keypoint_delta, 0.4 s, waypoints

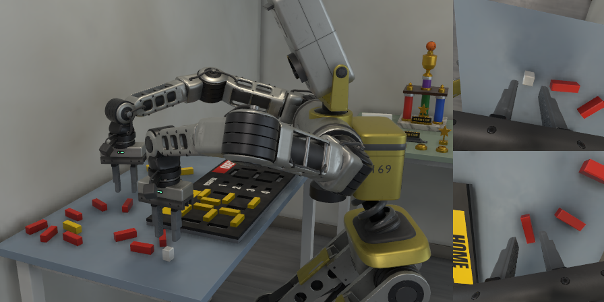R -270 529 1301, 1 100 0, -100 1 7, 33. L -131 527 1031, 0 100 0, -89 0 45, 33. Base. Camera 592, 0 31 95, 100 0 0

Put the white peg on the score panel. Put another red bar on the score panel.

R502540501497500498497499499 L500541499500500501499500501 B500500500
